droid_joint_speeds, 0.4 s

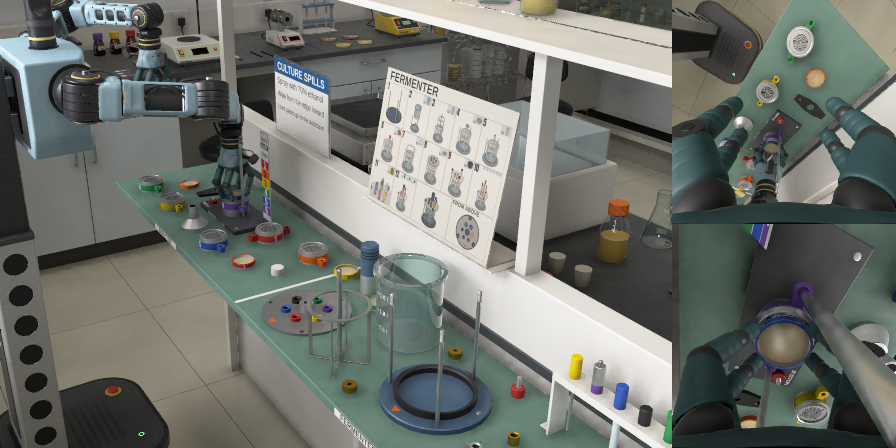R joints 85 15 -110 76 -90 68 41, 500 -46 75, 0 0 -100, -94 -35 0, 42, tips 19 -29 131, 19 29 131, -19 29 131, -19 -29 131. L joints 116 60 -102 124 -73 92 96, 385 205 310, 0 0 -100, 83 56 0, 78, tips 19 47 131, 19 -47 131, -19 -47 131, -19 48 131. Torso joints 759. Base. Camera -404 -2007 925, 49 77 -41, 85 -53 0

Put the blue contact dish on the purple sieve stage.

[0.09, 0.04, 0.05, 0.09, 0.04, 0.08, 0.02, 0.44, 0.000, -0.025, 0.000, 0.000, 0.031, 0.001, 0.000, 0.027, 0.000, 0.000, -0.030, -0.001, 0.00, 0.00, 0.00, 0.00, 0.00, 0.00, 0.00, 0.30, 0.000, 0.000, 0.000, 0.000, 0.000, 0.000, 0.000, 0.000, 0.000, 0.000, 0.000, 0.000, 0.000, 0.000, 0.000, 0.000]
